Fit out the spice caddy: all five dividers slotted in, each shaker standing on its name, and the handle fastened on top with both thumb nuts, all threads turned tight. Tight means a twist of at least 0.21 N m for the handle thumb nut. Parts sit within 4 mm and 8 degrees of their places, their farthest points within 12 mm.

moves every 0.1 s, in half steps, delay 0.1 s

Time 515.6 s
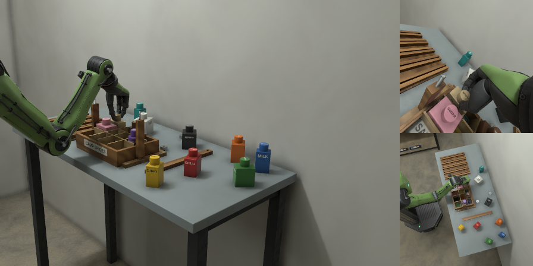C518 R428609633502600499541500591023t515526624i523565625m507564626r490543556e388613572

R500498500t500499500i500501500m500501500
R500496500t500498500i500503500m500503500
R500490500t500497500i500504500m500504500
R500484500t500494500i500507500m500508500r500499502
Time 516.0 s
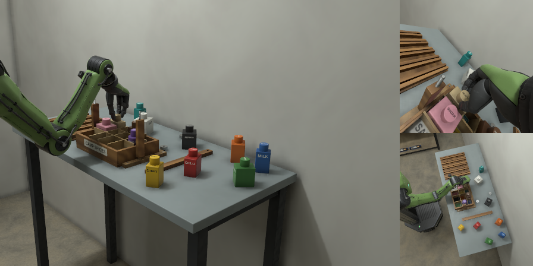C518 R428609633502600499541500591027t515524625i524566626m507565626r490543556e388613573

R500476500t500496500r500499505
R500468500t500498500m500505499r500499505
R500462500r500499505
R498464499r500499505
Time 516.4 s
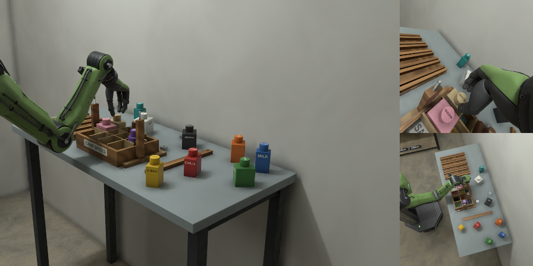C518 R428604633502600499541500591038t514520625i524572626m507573626r490542560e389611575

R498472499r500499504
R500482500r500499504
Rr500499502
hold
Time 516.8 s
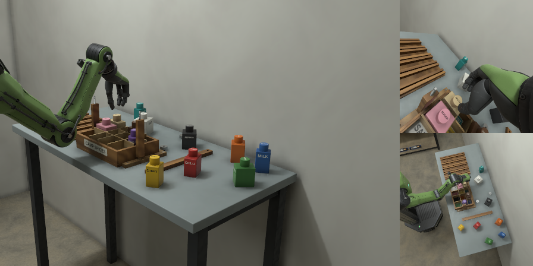C518 R428598633502600499541500591038t514520625i524573626m507574625r490541565e391607577

Rm500499500
hold
R500498500
R506488501503502499500
R513478501505506496500
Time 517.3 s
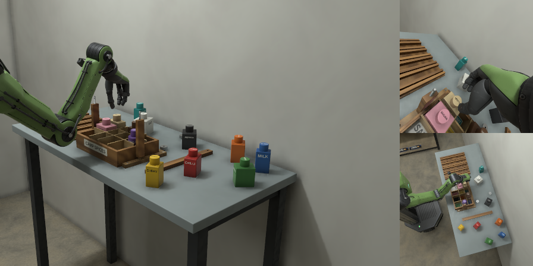C518 R428598633502600499541500591038t514520625i524573626m507573625r490540566e391607577

R530472492507512495500
R548474482509522496500m500501500
R564480466506530497500
R574486453505536499500
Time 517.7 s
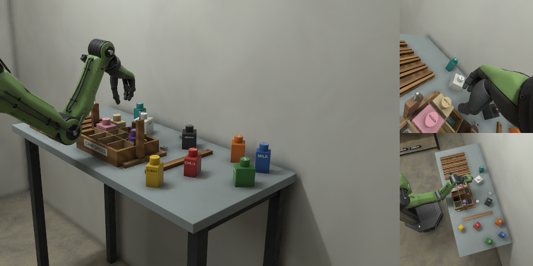C518 R435593631505600504551494586038t514520625i524573626m507573625r490540566e396605576

R576490445503538499500
R576494440502538501500i500501500
R574498437502538501500
R573500434502540501500
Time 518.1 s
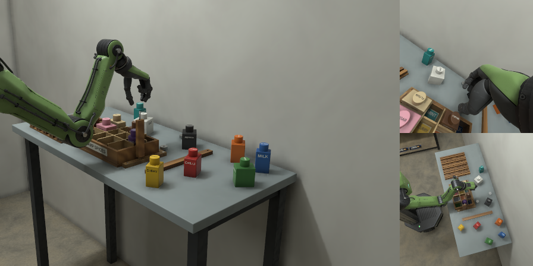C518 R451591620506600504572492569039t514520625i524573626m507574625r490540566e407605568

R574500432499540502500
R573500431499540502500
R571502430499538502500
R569504429499538502500
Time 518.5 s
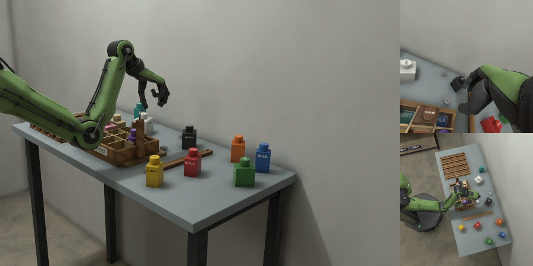C518 R466591606506600503589493546039t514520625i524574626m507574625r490540566e417603558

R568504426499540502500
R566504427501540503500
R564504426501538503500
R561504427501538503500t501499500
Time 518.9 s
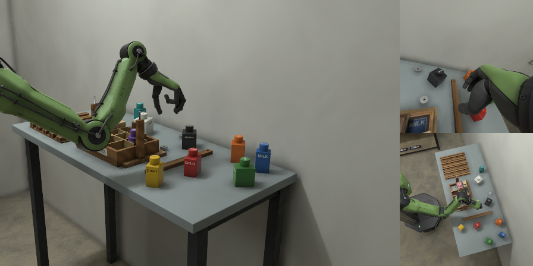C518 R479592592504600502598496519039t514520625i524574626m507574625r490540566e425600547

R559506426501538503500
R556510424500538504500
R554516423500538504500
R550522427500538504500i500501500m500501500
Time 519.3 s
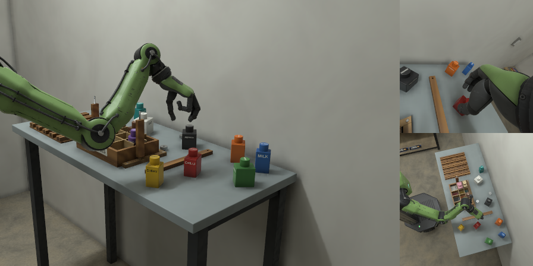C518 R491594577502600501600498492040t515519625i524574626m507574625r490540566e431596538

R540534435501534503500
R530544448499526502500
R518546469497516501500
R507540488
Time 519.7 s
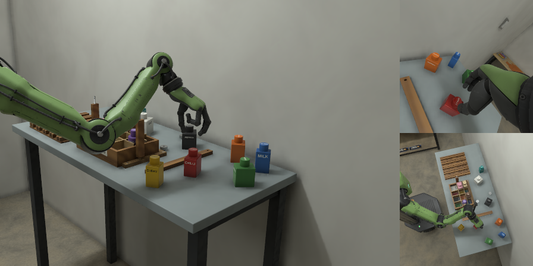C518 R499601565499600501596501471041t515519625i524575626m507575625r490540566e433595530

R501524498
hold
R498500499
hold
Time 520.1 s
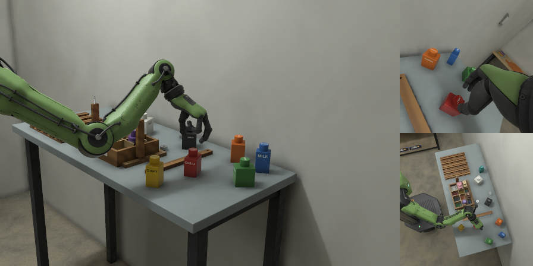C518 R500605564500600500595500469041t515519625i524575626m507575625r490540566e432597528

hold
hold
R500514500
R500530500
R500540500
